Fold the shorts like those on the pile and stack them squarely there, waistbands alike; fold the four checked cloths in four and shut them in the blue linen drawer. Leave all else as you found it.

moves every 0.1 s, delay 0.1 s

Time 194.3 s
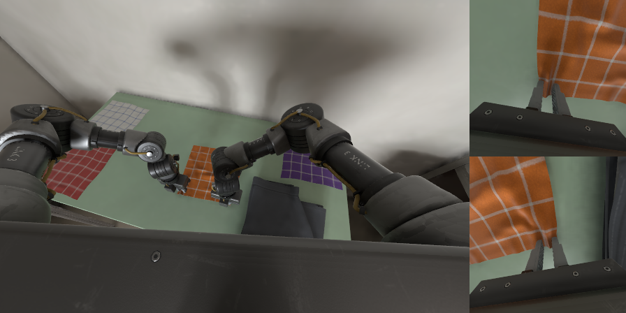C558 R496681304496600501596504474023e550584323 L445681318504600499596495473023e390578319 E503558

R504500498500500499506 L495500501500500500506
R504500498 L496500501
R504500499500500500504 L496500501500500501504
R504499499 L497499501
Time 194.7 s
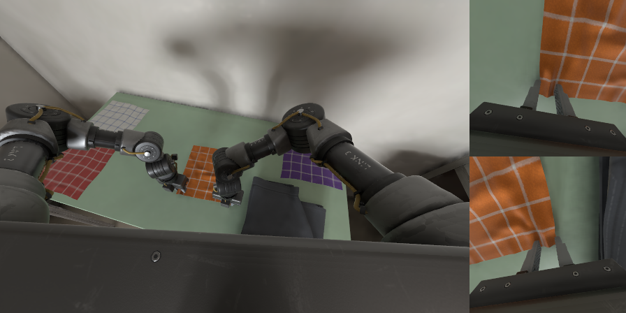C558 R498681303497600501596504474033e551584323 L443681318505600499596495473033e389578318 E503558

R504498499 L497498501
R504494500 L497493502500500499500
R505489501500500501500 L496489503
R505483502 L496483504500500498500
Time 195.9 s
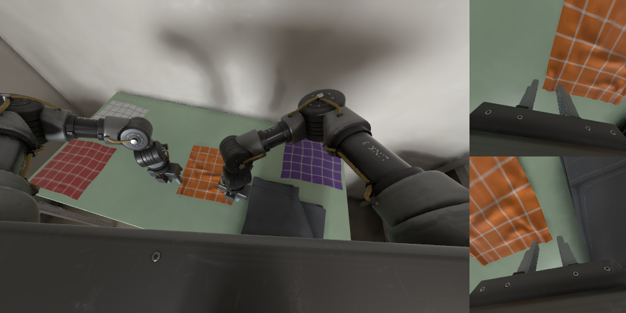C558 R503669306493600502591507458037e559576327 L441669323507600499599493488037e383569316 E503558

R505491508499515500500 L500491507499485500500
R504492509499515500500 L500492508498486501500
R505492509499516500500 L500492508499486501500
R505493510499516500500 L501492509499486500500e502492503
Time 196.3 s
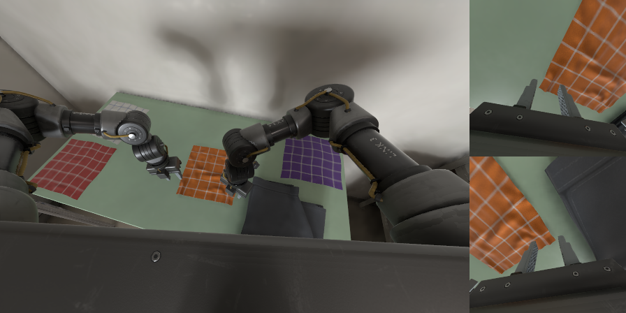C558 R504665310493600502580506440042e562573328 L440665326507600498599493508042e383567317 E503558

R505494510499515500505 L501493509499485500505
R504495510499515500500e504491502 L501495509499485500500
R504496510499516500500e503486503 L502496509499485500500
R503497511499516500500e504487503 L502497509499486500500
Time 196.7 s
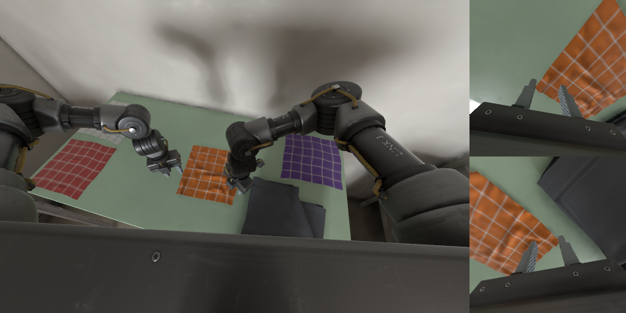C558 R506662314494600502563505422047e564570329 L441662330507600499595493531047e383565318 E503558

R504498511499516500500 L502498509499485501500
R503499511499515500500 L503499509499484501500
R503499510499515500505 L503499509499483501505
R502500510499515499500 L504500509500482501500
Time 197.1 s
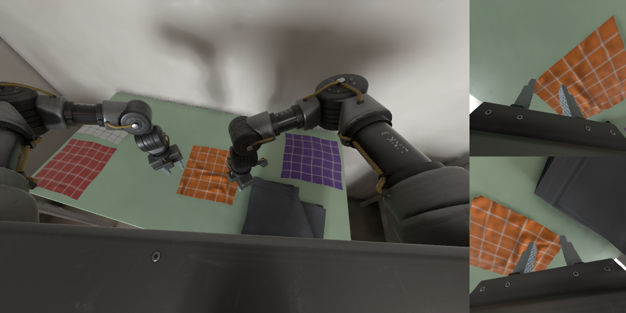C558 R508662318494600502547504412047e566568329 L442662333507600499588495547047e385565319 E503558

R502500511499515499500 L504500509500481502500
R501500511499515498500 L505500509500481502500
R501500512499515499500 L505500509499481502500
R500500511499514499500 L506500509500482501500
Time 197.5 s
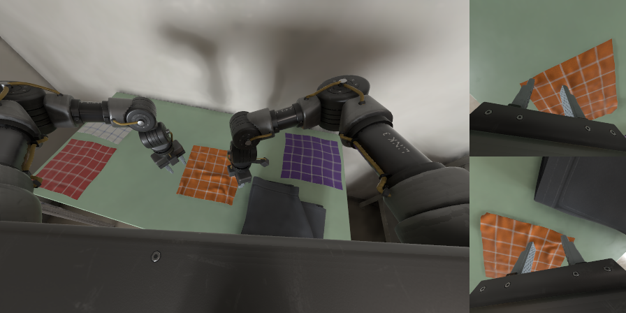C558 R508662323496600501526502403052e566569329 L443661337505600500571497570052e389566321 E503558

R500500512500515499500 L507500509500482501500
R499500512500515498500 L507500509500482501500
R499500513499515498500 L507499509499481502500
R498500513499515499500e493493501 L508499510499481502500
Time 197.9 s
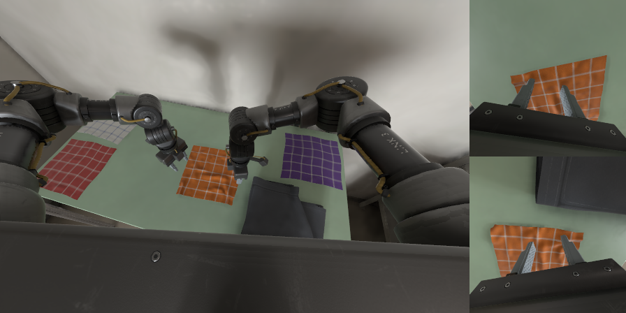C558 R508662327498600501508501400052e565570329 L445662340503600500554498584052e391567323 E503558

R498500513499514499508e491488502 L509500510500481502508e515499508
R498499514500514499500e491490501 L509500510500482501500
R497499513500514499500 L508500509500483501500
R498500508500510499500 L506500505500488501500
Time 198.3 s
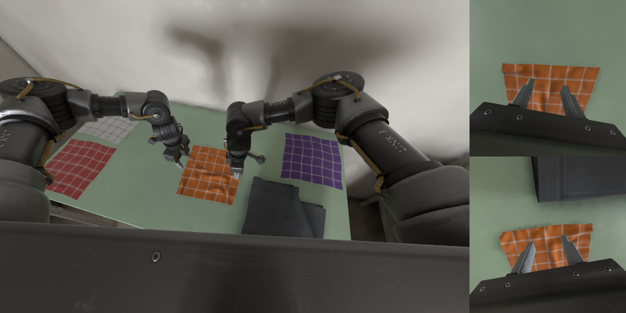C558 R507662332500600500488500401052e562566329 L449661344501600500530499595059e396567326 E503558

L503500502
hold
hold
hold
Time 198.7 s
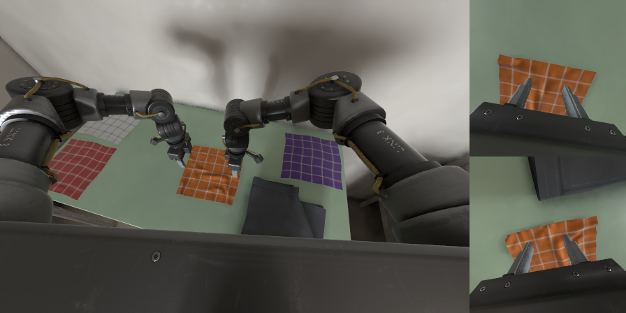C558 R507662334500600500479500402060e561567329 L450662346500600500520500598060e399567327 E503558

hold
hold
R500506500 L499507500
R498514499500500500495 L499514499500501500495
R497521499 L499521499
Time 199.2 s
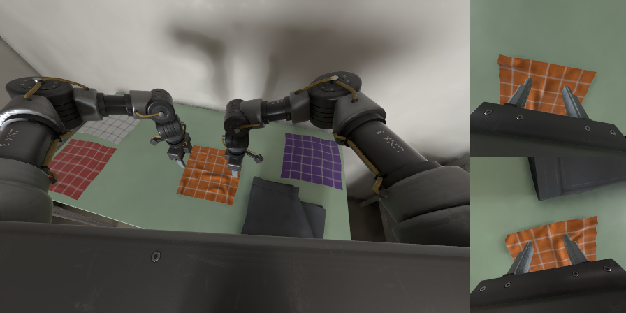C558 R507662334500600500480500402060e561567329 L450662346500600500520500598060e399568327 E503558

R496524500500500501500 L499524500
R497525499 L498526499
R497525499500500501495 L499526499500500500495
R497523499 L499523500
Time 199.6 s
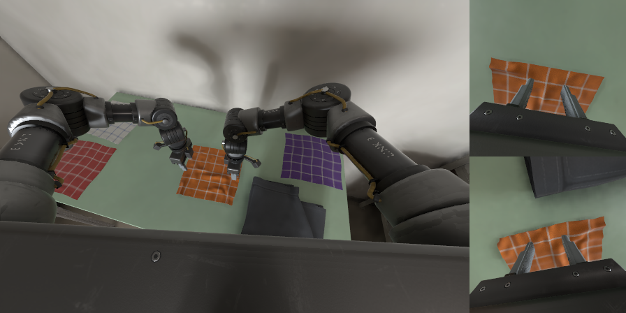C558 R505671334500600500480499402055e559574327 L450671345500600500521500598055e400574326 E503558

R497519499 L499519500
R498511500 L499511500
hold
R500500500
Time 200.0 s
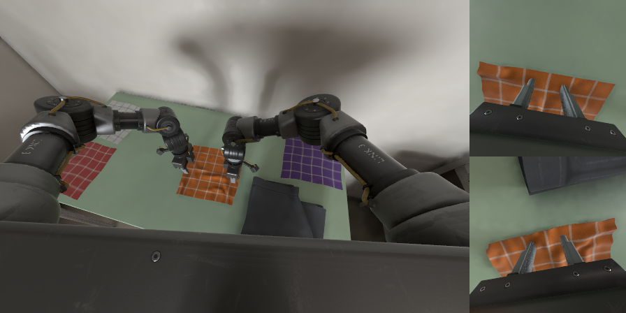C558 R504679334499600500480499402050e557579326 L449679345500600500521500598050e401579325 E503558

hold
hold
L500500500
R500501500 L500502500
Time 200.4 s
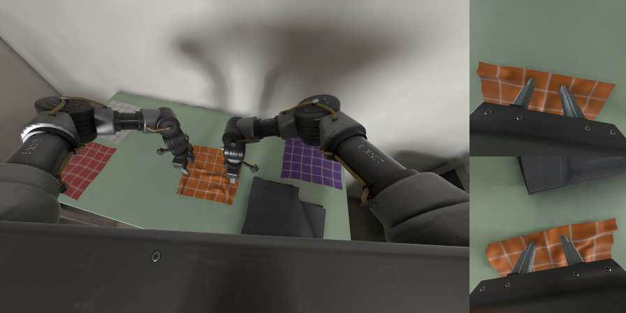C558 R504679334499600500480500402050e557579326 L449679345500600500521500598050e401579325 E503558

R500502500 L500503500
R500503500 L500503499
R500503500 L500503500
R500503500 L500503500
